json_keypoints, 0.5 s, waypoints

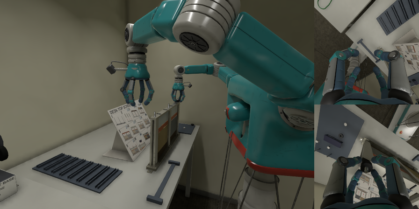R 389 -502 275, 0 -1 -100, 44 90 -1, 35, tips 0 -24 123, 24 0 123, 0 24 123, -25 0 123. L 499 152 373, 0 0 -100, 99 -11 0, 50, tips 0 32 123, 32 0 123, 0 -32 123, -32 0 123. Base. Camera 335 708 477, 16 -97 -19, -98 -17 3
{"right": {"points": [389.2, -501.4, 394.7, 377.1, -527.1, 274.9, 401.1, -477.7, 274.4], "thumb": [0.0, -24.2, 123.0], "index": [23.9, 0.0, 122.6], "middle": [0.0, 24.1, 122.9], "ring": [-24.6, 0.0, 122.9]}, "left": {"points": [499.4, 151.8, 492.6, 534.0, 148.1, 372.5, 464.1, 155.6, 372.7], "thumb": [0.0, 31.8, 123.3], "index": [32.1, 0.0, 122.7], "middle": [0.0, -32.0, 122.9], "ring": [-31.9, 0.0, 122.8]}, "base": [0.0, 0.0, 0.000]}

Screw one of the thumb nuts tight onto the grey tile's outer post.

{"right": {"points": [388.7, -508.7, 434.1, 376.8, -538.9, 314.4, 400.1, -480.7, 313.8], "thumb": [0.0, -27.2, 123.0], "index": [27.9, 0.0, 122.6], "middle": [0.0, 28.6, 122.9], "ring": [-27.6, 0.0, 122.9]}, "left": {"points": [499.6, 151.7, 492.5, 534.0, 148.0, 372.4, 464.4, 155.6, 372.7], "thumb": [0.0, 31.4, 123.2], "index": [32.1, 0.0, 122.6], "middle": [0.0, -32.1, 122.8], "ring": [-31.6, 0.0, 122.8]}}
